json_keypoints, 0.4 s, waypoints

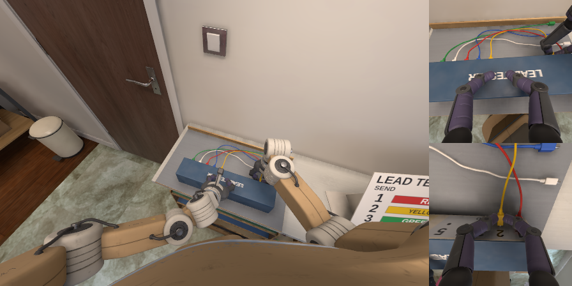R 341 -262 63, 1 -1 -100, -52 -85 0, 5, tips 0 -11 145, 0 11 145. L 359 -102 108, 61 -40 -69, -54 -84 0, 19, tips 0 18 146, 0 -18 146. Base. Camera 86 -16 738, 58 -12 -81, -20 -98 0
{"right": {"points": [339.6, -261.1, 182.9, 347.5, -250.9, 62.9, 334.4, -272.5, 62.9], "thumb": [0.0, -11.0, 144.7], "index": [0.0, 10.9, 145.4]}, "left": {"points": [285.3, -54.7, 190.1, 347.9, -118.9, 108.0, 369.2, -86.0, 107.9], "thumb": [0.0, 17.6, 145.6], "index": [0.0, -18.2, 146.5]}, "base": [0.0, 0.0, 0.000]}

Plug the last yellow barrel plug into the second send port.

{"right": {"points": [333.1, -257.6, 180.7, 338.3, -249.2, 60.7, 327.9, -266.3, 60.7], "thumb": [0.0, 12.3, 132.1], "index": [0.0, -23.2, 123.5]}, "left": {"points": [285.3, -53.4, 181.3, 342.5, -123.0, 97.4, 372.6, -77.1, 97.8], "thumb": [0.0, 25.4, 148.2], "index": [0.0, -25.9, 149.3]}, "base": [-0.1, -0.1, 0.000]}
